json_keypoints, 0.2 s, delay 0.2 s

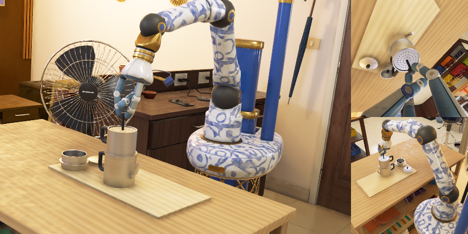R 608 -142 217, 32 -9 -94, 91 -24 33, 26, tips 0 34 130, 13 6 151, -15 6 152. Base. Camera 1831 441 512, -92 -33 -22, -35 93 10
{"arm": {"points": [569.6, -131.0, 330.0, 586.7, -136.7, 209.1, 628.9, -147.7, 224.5], "thumb": [0.0, 33.6, 129.8], "index": [13.0, 5.7, 151.1], "middle": [-14.5, 6.0, 151.7]}, "base": [0.0, 0.0, 0.000]}

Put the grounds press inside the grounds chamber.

{"arm": {"points": [569.9, -131.0, 283.1, 594.1, -138.5, 164.8, 622.5, -145.9, 175.1], "thumb": [0.0, 34.1, 129.8], "index": [6.1, 5.1, 148.8], "middle": [-8.2, 4.5, 149.2]}}
